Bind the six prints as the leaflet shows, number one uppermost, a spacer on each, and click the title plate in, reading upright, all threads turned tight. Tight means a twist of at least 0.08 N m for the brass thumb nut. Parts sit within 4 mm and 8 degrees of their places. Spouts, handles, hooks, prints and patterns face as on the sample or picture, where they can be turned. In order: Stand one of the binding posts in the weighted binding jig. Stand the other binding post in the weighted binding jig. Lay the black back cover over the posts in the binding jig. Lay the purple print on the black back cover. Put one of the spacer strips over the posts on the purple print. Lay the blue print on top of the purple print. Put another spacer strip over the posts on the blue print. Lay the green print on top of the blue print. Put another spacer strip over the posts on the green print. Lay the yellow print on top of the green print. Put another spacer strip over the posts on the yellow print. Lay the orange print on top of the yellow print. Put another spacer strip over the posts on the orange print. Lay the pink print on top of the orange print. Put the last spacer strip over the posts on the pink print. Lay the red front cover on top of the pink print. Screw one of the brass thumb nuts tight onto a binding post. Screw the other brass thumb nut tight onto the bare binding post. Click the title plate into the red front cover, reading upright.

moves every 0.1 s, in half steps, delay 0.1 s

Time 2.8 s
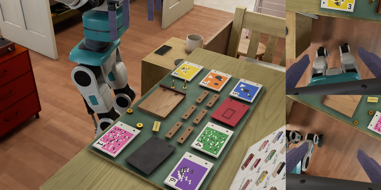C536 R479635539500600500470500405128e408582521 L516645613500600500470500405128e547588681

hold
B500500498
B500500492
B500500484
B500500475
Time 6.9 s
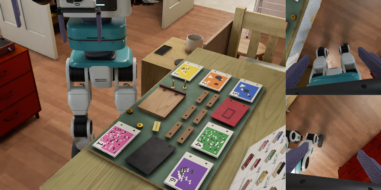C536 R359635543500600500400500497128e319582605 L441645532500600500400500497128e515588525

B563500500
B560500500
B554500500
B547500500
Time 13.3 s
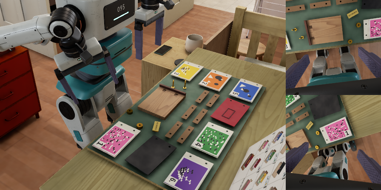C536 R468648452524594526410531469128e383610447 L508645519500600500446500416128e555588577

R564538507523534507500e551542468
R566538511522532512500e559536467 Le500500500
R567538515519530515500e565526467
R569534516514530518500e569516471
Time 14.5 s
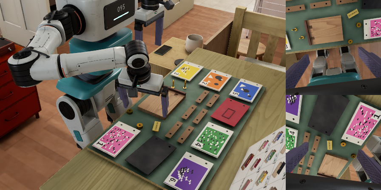C536 R506669457509596526408498540128e427610433 L508645519500600500446500416128e555587577

R524510479481524512500e543462506
R520506478481522510500e536464508
R514502475482518508500e534466510
R511498475483516507500e525470509
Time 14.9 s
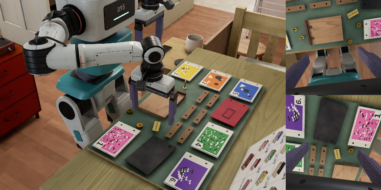C536 R511671452503599511417497556128e436602435 L508645519500600500446500416128e555587577

R509498478486514504500e517476508
R506498484489510503500e513482506
R504498490493508502500e512488505
R503500494e506494503
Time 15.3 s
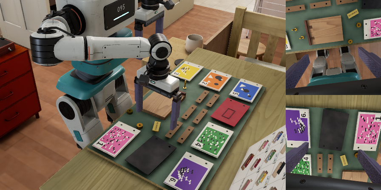C536 R513670448500600501423499564128e439598436 L508645519500600500446500416128e555587577

hold
R500500500
hold
hold
R500510500 L507510507
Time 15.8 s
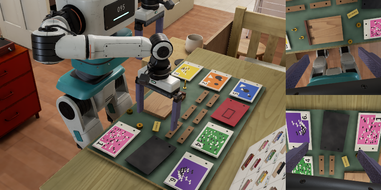C536 R513670447500600500424500565128e439598436 L508645519500600500446500416128e555587577

R500526500500500500491 L515524516500502500460
R500548500 L528542528500504500460
R500568500 L540558539500504500460
R500582500 L546570547500506500500
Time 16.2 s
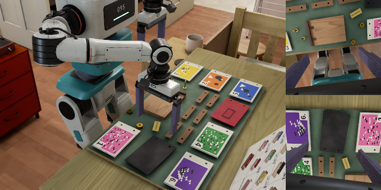C536 R513678447500600500424500565128e440602435 L513652524500600500444500417128e561593584

R501586501 L551574551500506500500
R501576501 L551574551501506501460
R500560500e511520499 L551574551503506500460
R499542499e510508501 L551576551501506499460
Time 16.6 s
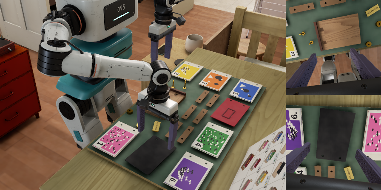C536 R513696448500600500424500565119e443608435 L524669535499600500440500420088e568604598

R500524500e503508500 L551576551499504499460
R499510501e499508499 L549574550500504500460
R500502500 L546568547501506499500
L536560535501504499460
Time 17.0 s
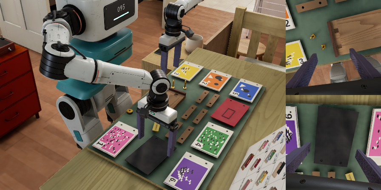C536 R513700448500600500424500565119e443609435 L535685546499600500437499422062e570614614

L522552523500502500472
L512538511
L503526503
L500512500
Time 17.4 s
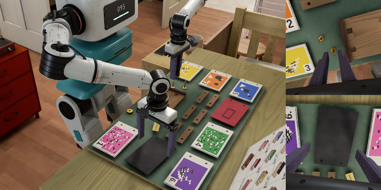C536 R513700447500600500424500565119e443609435 L539695550499600500436499423024e570618618

hold
hold
L499508499
L499518499500496500500
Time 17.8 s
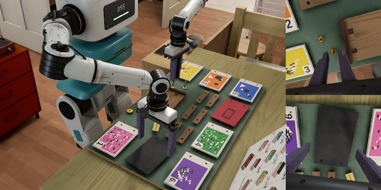C536 R513700447500600500424500565119e443609435 L539696550500600500436500423024e570618618

L500522500
L500522500
L500516500
L500510500
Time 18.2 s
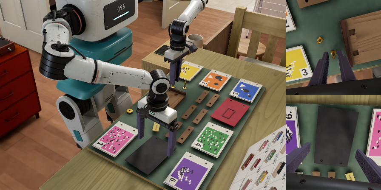C536 R513700447500600500424500565119e443609435 L539702550499600500437500422024e570621618

hold
hold
L500500500500500500476
hold
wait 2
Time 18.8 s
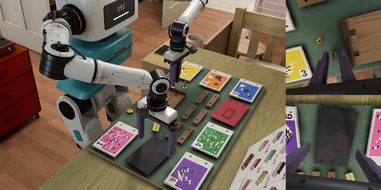C536 R513700447500600500424500565119e443609435 L539702550499600500437500422013e570622618

hold
hold
L500498500
L500490500
L499478499
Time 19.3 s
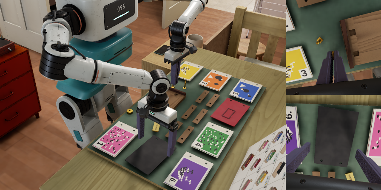C536 R513700447500600500424500565119e443609435 L539701550499600500437500422004e570621618

L494462495
L488452486500496500500
L473464470501492499500e505478456
L461482457501490499500e501488433
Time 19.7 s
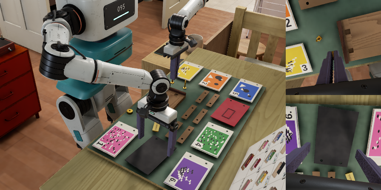C536 R513700447500600500424500565119e443609435 L536693547500600500440500420004e570617613

L459498455500490500500e499498435
L464508462499492501500
L479514478499494501500
L491516492
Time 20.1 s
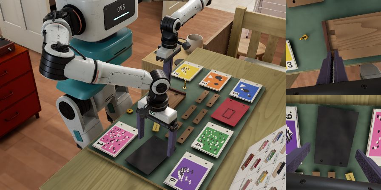C536 R513700447500600500424500565119e443609435 L529694539500600500445500417004e569617601

hold
hold
hold
L500504500
L500510500
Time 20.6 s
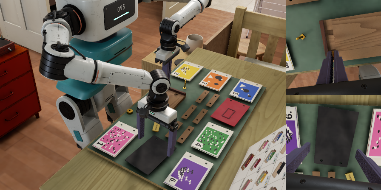C536 R513700447500600500424500565119e443609435 L528695539500600500445500416004e569618601

L500512500
L500512500
L500510500
L499506499
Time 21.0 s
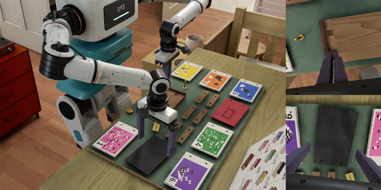C536 R513700447500600500424500565119e443609435 L528698539500600500445500416004e569620601

hold
L501502499
L504502501
hold
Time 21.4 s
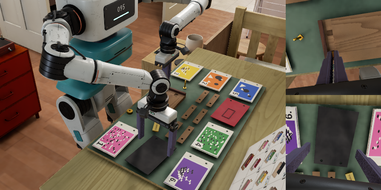C536 R513700447500600500424500565119e443609435 L528698539500600500445500416004e569620601

L500500503
L497500503
L497500500
hold
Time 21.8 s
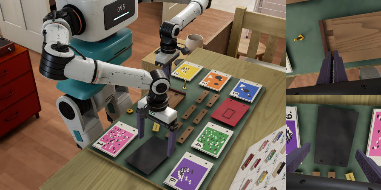C536 R513700447500600500424500565119e443609435 L528698539500600500445500416004e569620601

L499504499
L500506500
hold
L500502500
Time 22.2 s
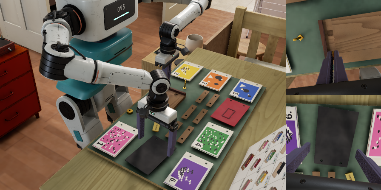C536 R513700447500600500424500565119e443609435 L528699539500600500445500416004e569621601

hold
hold
L500502500500500500515
hold
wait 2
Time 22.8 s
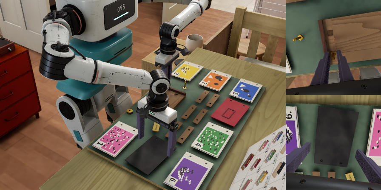C536 R513700447500600500424500565119e443609435 L528699539500600500445500416019e569621601

L501492499
L501478499
L507470504500496500504
L518468510500488500500
